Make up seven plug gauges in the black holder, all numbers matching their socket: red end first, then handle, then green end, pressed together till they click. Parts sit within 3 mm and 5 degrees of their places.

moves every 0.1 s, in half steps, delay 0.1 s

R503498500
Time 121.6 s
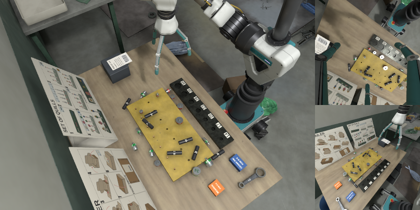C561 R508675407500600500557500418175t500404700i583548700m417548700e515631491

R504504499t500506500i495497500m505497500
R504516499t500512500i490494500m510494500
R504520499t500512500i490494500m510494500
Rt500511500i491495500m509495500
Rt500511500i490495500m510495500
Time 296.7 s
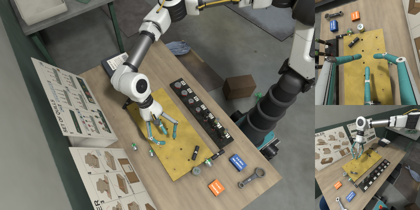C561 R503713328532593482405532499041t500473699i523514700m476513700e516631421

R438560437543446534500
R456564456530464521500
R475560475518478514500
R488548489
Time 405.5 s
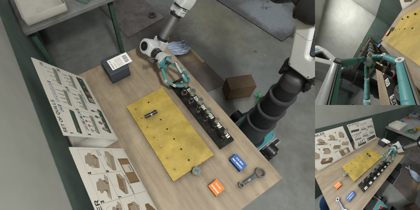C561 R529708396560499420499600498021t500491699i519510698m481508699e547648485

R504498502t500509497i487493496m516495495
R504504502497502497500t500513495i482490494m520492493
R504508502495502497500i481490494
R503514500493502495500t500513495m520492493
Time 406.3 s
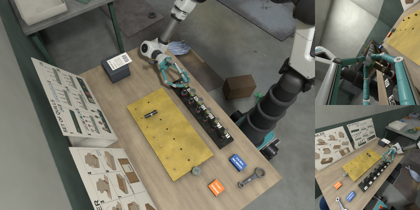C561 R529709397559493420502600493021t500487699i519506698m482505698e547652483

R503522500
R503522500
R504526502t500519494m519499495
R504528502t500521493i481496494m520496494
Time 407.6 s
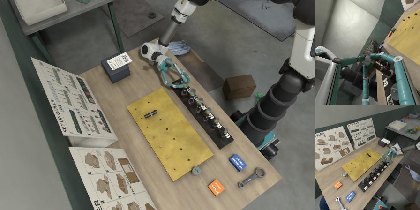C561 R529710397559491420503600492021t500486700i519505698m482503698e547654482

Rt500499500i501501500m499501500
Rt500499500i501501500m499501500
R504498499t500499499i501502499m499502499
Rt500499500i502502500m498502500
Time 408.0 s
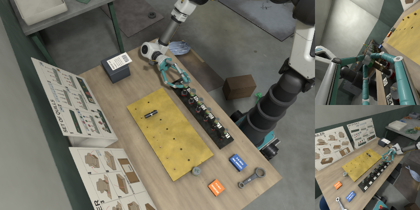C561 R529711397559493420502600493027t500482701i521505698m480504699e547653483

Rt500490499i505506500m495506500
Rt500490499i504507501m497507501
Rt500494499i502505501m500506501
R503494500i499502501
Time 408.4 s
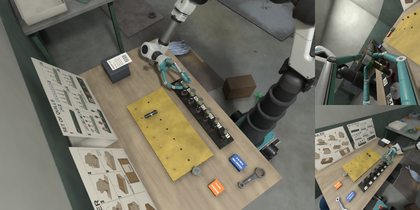C561 R529711397559493420502600493041t500473700i525512699m476511699e547653483

R501486501t500502500i497500500
R500472503
R498458504
R497446505i499500500
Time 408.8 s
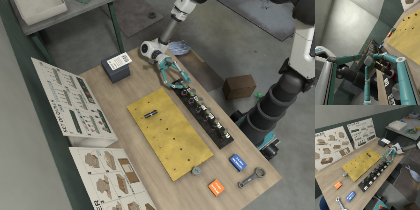C561 R529708397559493420502600493038t500475700i523513699m478512700e547651484

R490432501501496510500
R478422493500490524500t500503500i498499500m503499500
R456422472506480548500t500505500i496498500m505498500
R440430451513470572500t500504500
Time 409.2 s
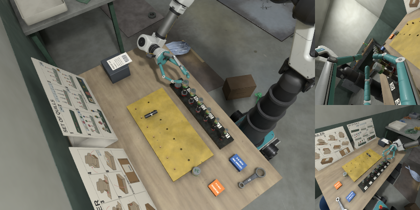C561 R526697397563500422492599494033t500478699i520512699m480511700e546643487

R429444435519466587500t500504499i495497499m506497498
R426460427523464595500t500501500i499499500m501500500
R428478425524464596500t500499500m499501500
R429490427526462595500e445472442
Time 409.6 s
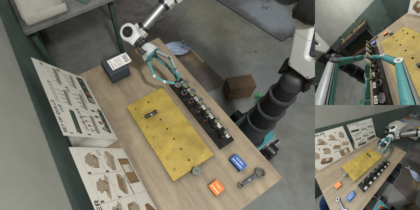C561 R515693387567541438447585498026t500480699i517510699m483510699e538638481

R433506428527460594500t500499500
R439520431530458591500
R448536436532454590500
R456550442533450588500
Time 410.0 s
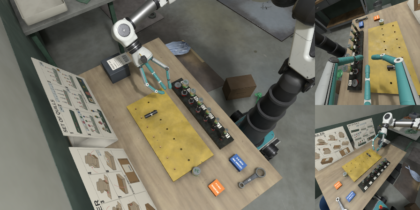C561 R503699378549578461414550492028t500479699i518510699m482511699e530634470

R465566448532444587500
R474578456532440584500
R481586464530442572500
R486588469528448558500
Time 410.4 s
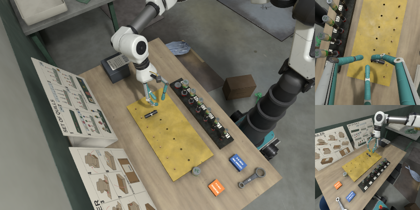C561 R496712372516598487406511468028t500479699i518510699m482511699e525634460

R490578480523464538500
R494562487516480521500
R497538494511492509500
R501520499
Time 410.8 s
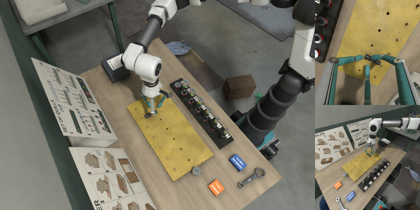C561 R493724370501600499411501454028t500479699i518510699m482511699e523637453

hold
hold
hold
hold
R504508499499500501500
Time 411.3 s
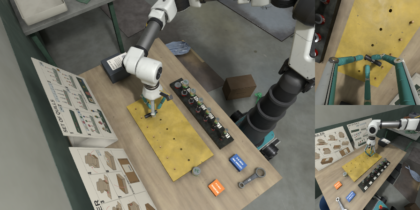C561 R493725370500600500411501454028t500479699i518510699m482511699e522637453

R504518499
R503528500
R503530500
R503526500
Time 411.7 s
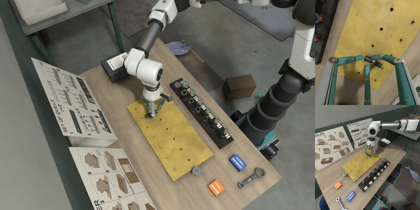C561 R493728370500600500411500454028t500479699i518510699m482511699e523639452

R504520499
hold
hold
hold
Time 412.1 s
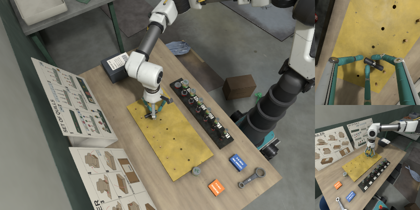C561 R493731370500600500411500454028t500479699i518510699m482510699e523640452

Rt500502500i498499500m502499500
Rt500504500i496498500m504498500
Rt500504500
Rt500504500i496498500m504498500
Rt500504500i497498500m504498500
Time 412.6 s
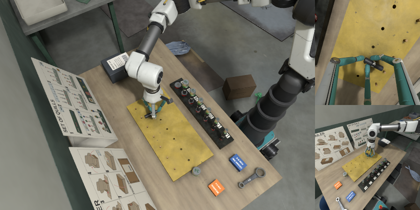C561 R493731370500600500411500454019t500484699i514508699m486509699e523640452

Rt500504500i496498500m504498500
Rt500504500i500501500m499500500
Rt500502499i496498499m504498499
Rt500506498i491495497m509494497
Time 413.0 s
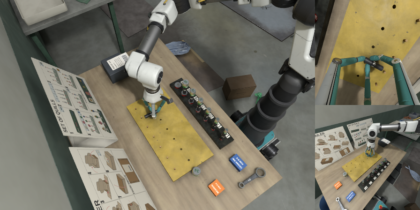C561 R493731370500600500411500454016t500487699i513508700m486508700e523640452

Rt500508496i486491494m515492494
Rt500508497i487493495m514493495
hold
Rm513495495
hold
Ri487494495
hold
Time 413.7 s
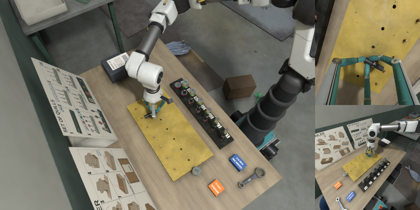C561 R493731370500600500411500454013t500489698i512506699m488506699e523640452

hold
R503488500t500508497i485494494m515494494
R503476503i484493494m516494494
R507454510493508495500
R514438522485518486500
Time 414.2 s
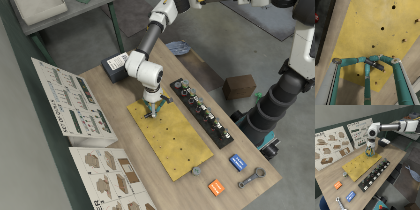C561 R493729370500600499411500454012t500489698i512506699m488507699e523639453

R527438548469540469500
R539446570456560451500
R543460585447572435500i483494493m516494494
R543466587448576423500
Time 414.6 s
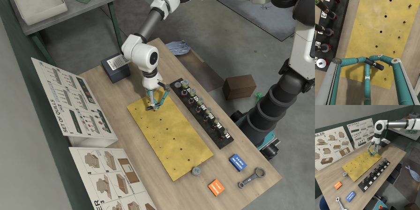C561 R500720378519595477404514478012t500489698i512506699m488507699e530635471

R540472587452574417500
R541476584457572410500
R541478584463566402500
R542482583466558396500e534514532
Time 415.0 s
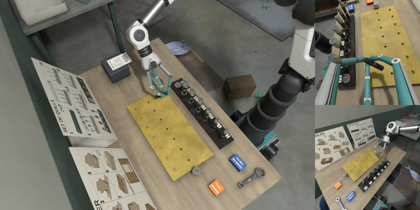C561 R509715389544570444418556506012t500489698i511506699m488507699e541633486

R544482582469548391500
R545484580472540388500t500507499m517495494
R549488579478528394500
R550492574481518407500
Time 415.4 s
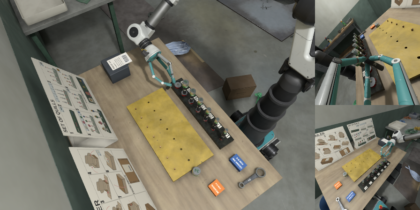C561 R516710401558528423466594509012t500490698i512506699m488507699e544639487

R542508559485510433500
R532520539490504458500
R519520521495502480500
R512512508i482494494
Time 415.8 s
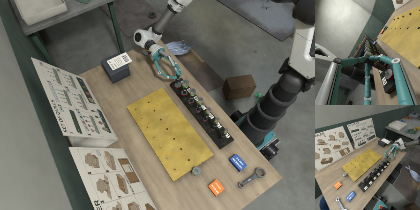C561 R522710408559505420496600503012t500490699i512506699m489508699e546647485

hold
hold
R504498499
hold
R504500499
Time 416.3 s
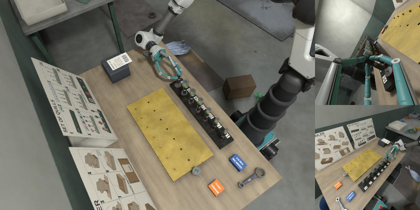C561 R522711409559504420497600503012t500490699i512507699m489508699e546648485

R504504499500500497500t500505498i481494493m517494494
R504510499499500496500
R503512497
R503514497
R504512499
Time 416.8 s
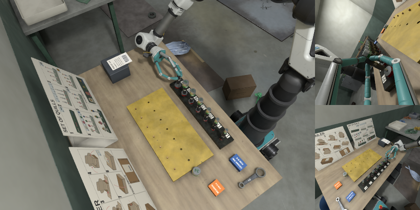C561 R522713409559503420499600503012t500490698i512507699m489508699e546650483

R504512499
R504512499
R504512499
R504512499
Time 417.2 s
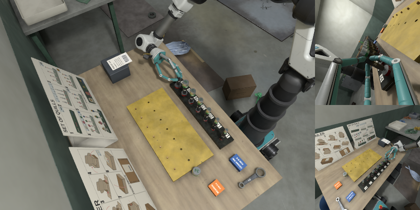C561 R522715409560503420499600503012t500490698i512507699m489508699e546653482

R504512499
R504512499
R504514499
R504518499t500506498i481497493
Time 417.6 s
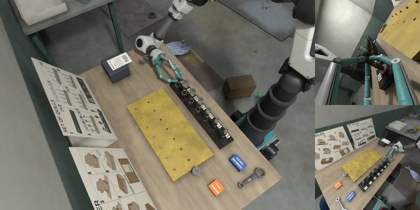C561 R522717409559502420499600502013t500487699i512505699m488506699e546654480

R503518500
R503520500
R503522500
R504524499
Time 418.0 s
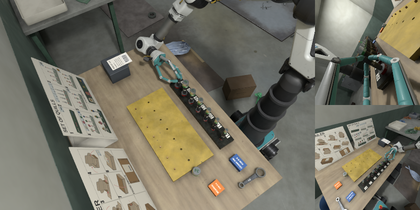C561 R522718409559502420500600502014t500483700i511502698m488502698e546657479

R503496500500500500500t500516495i486497495m514497495
R504492499503500500500
hold
Rt500514496i484496494m515496494
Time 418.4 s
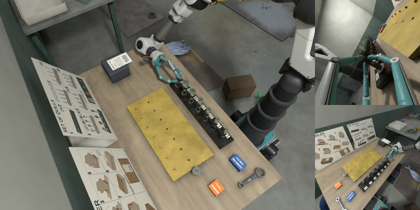C561 R522718409560501420500600501014t500484699i512502698m488502698e546656479

R504500499
hold
R504500499t500509498i489496496m511496496
R504498499503500500500t500503499i497499499m503499499
R504496499t500499500i501500500m499500500
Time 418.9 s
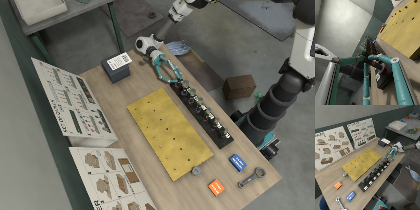C561 R522718409559502420500600502015t500484699i512502698m488502699e546656479

Rt500499500i501501500m499501500
Rt500499500i501501500m499501500
R504496499t500498500i501502500m498502500
Rt500495500i505504500m495504500
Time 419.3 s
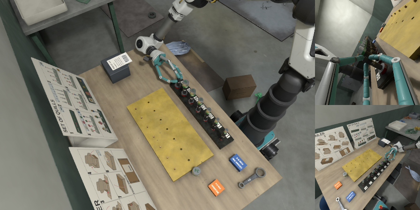C561 R522718409560503420500600503019t500481699i514504698m486503699e546655480

Rt500494500i505505501m495506501
Rt500497500i504505501
R503490500t500501500i501504501m499504501
R501478501m500502500
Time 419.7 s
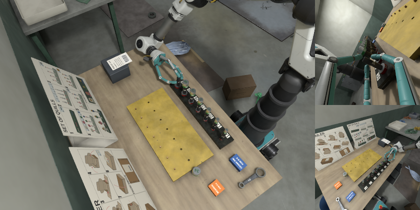C561 R522718409560503420500600503031t500477699i519509699m481509700e546655480

R501462504
R498448507
R499436499499498501500t500494500i505503500m495503500
R498424486496494504500i506504500m494504500
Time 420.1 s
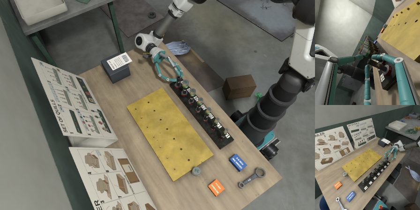C561 R521711409560503420500600503032t500477700i520511700m480511700e546650484

R503416449497484508500t500495500m495503500
R508410407504474510500
R514414366519466512500
R520426342537462518500e448482448
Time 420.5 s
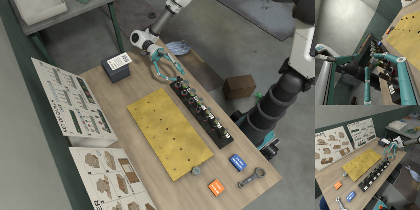C561 R522699398568507427495600504043t500472700i524514700m476514700e543645483

R522440330551464524500e437480430
R524452326559468533500
R527464323563476540500
R530472323562484549500
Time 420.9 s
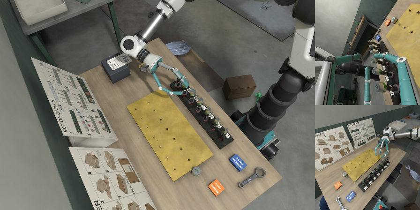C561 R526693372578536448477592530044t500472700i524514700m476514700e533642471

R532482323559492557500
R534488325553500562500
R535498326549504566500e438456359
R536510328546508569500e445450343
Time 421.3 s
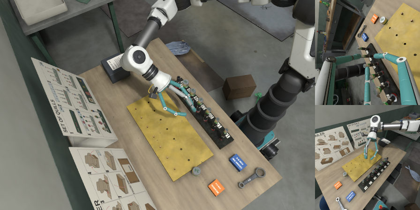C561 R530693346562572468450567555044t500472700i524514700m475514700e522637450

R538524329543510572500e455446320
R539538334541512573500
R538556342537516571500
R538576351532520568500
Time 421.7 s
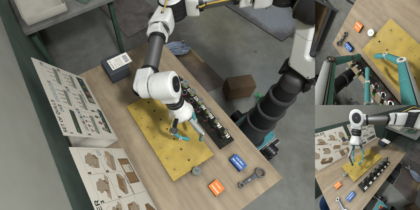C561 R534701320529595486435530570044t500472700i524514700m476514700e516629419

R533590371525522555500
R524596395519522539500
R515588427514520525500
R509574457509516513500
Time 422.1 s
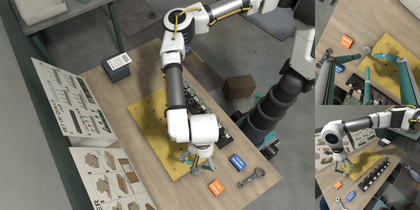C561 R536716302503600498439504579044t500472700i524514700m475514700e521630391

R507550478505510506500
R503528492
hold
hold
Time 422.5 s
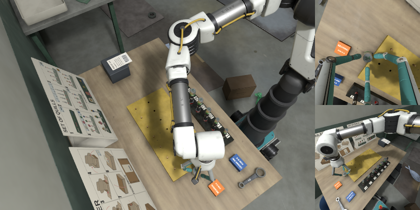C561 R536723300501600500443500582044t500472700i524514700m475514700e523632386

hold
R504500499
R504508499
R504520499499500501500
R504528502
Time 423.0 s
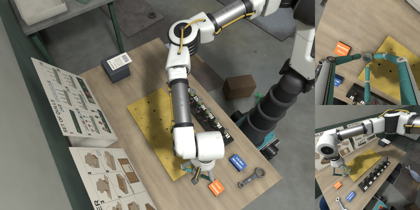C561 R536723299501600500443501582044t500472700i524514700m475514700e524633386

R504530502
R503526500
R501518499
R501510499
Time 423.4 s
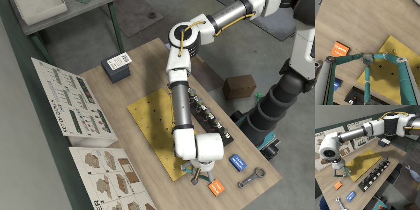C561 R537728300500600499443501582044t500472700i524514700m475514700e524635386

hold
hold
Rt500503500i497498500m503499500
Rt500505500i495497500m505497500
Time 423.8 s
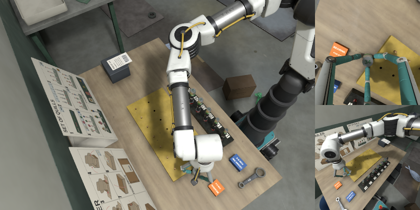C561 R536729300500600499443501582042t500473700i524514700m476514700e524636386

Rt500505500
Rt500505500i495497500m505497500
Rt500505500i495497500m505497500
Rt500505500i499500500m501500500
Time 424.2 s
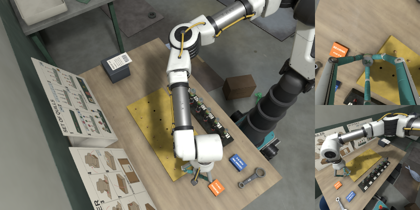C561 R536729300500600499443501582031t500479700i519511700m481511700e524636386

Rt500504499i493496498m507496498
Rt500512495i483490493m517490493
Rt500520492i473483488m527484488
Rt500521492i471483487m529484487
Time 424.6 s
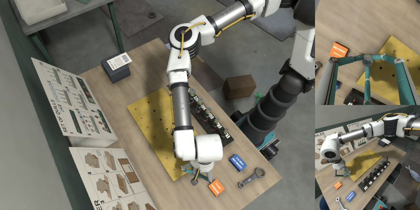C561 R536729300500600499443501582028t500481698i518511699m482510699e524636386

Rm528484488
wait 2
R503486500i471484488
R503474500
R503450506500502500500
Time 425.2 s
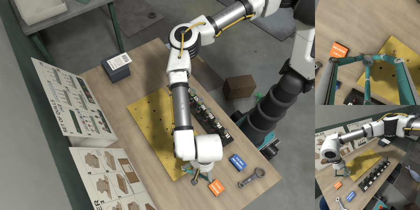C561 R536729300500600499443501582027t500481698i518511699m482510699e524635386

R501428513500504500500
R498398531500512500500
R496376552501520501500
R493364573501532501500
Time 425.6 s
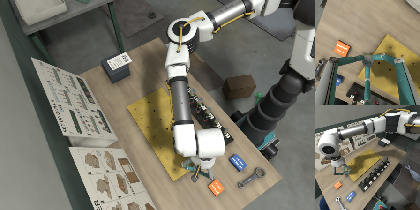C561 R536718302500600499446501584027t500481698i518511699m482510699e521628391

R491364592501542501500
R488376607501550499500
R488390621501554499500
R486408634501554499500e482456629
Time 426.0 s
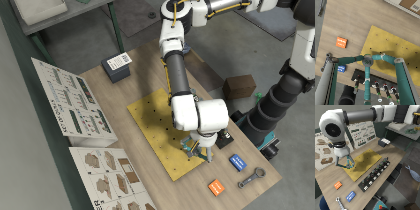C561 R534697317499600499466501594027t500481698i518511699m482510699e515619407

R485424642501556499500t500519494m529485488e490460638
R485440651501556499500
R483454655501556499500
R484470659503556500500
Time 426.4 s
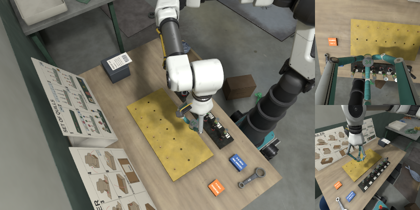C561 R531685340500600499496501600027t500481698i518511699m482511699e514613431

R483480661503556500500
R483492661503556500500
R483502661501556499500
R484516659501556499500
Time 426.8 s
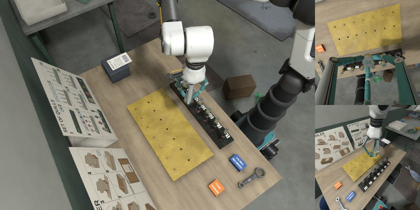C561 R528683365499600499527501596027t500481698i518511699m483511699e521613457

R484528656501554499500i470485487
R486542652503550500500
R485556645503544500500
R487566624503534500500
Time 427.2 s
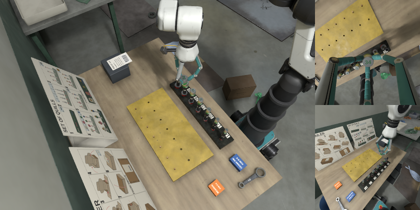C561 R524688390499600499554501584027t500482698i518511699m482511699e534614481

R490572600501524499500
R495566566
R498554540
R500534518501502501500
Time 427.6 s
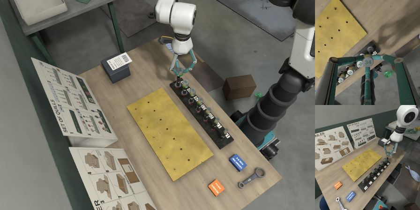C561 R523699406500600500564500576027t500482698i518511699m482511699e544615492

hold
hold
hold
hold
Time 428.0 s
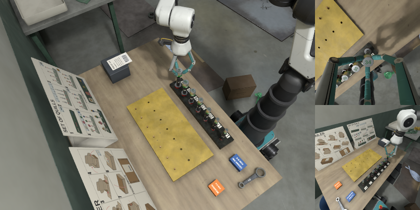C561 R522703408500600500565500576027t500482698i518511699m482511699e544615492

hold
R501500499500500497500
R501506499500500494500
R499510499502500493500
R499512499
R501512499
